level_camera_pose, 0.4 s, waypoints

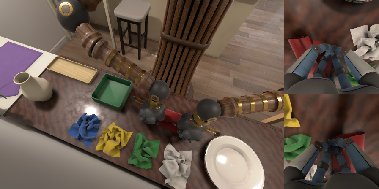R 56 725 219, -6 99 -11, 95 9 30, 3, tips 0 -10 182, 12 -2 178, 1 12 178, -7 1 182. L 231 725 142, -5 99 -11, 39 -8 -92, 3, tips 0 10 182, 12 2 179, 0 -12 179, -7 -1 182. Base. Camera 745, 2 88 47, 100 -2 0
R514681305494599489595509530003t500500500i500500500m500500500r500500500 L558681286495599489539492408003t500500500i500500500m500500500r500500500 B500500500

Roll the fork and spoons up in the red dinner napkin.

R514680305494599489595509530000t500518489i485501491m500483490r525499486 L558680286495599489539492408000t500481489i481498488m501519488r526501486
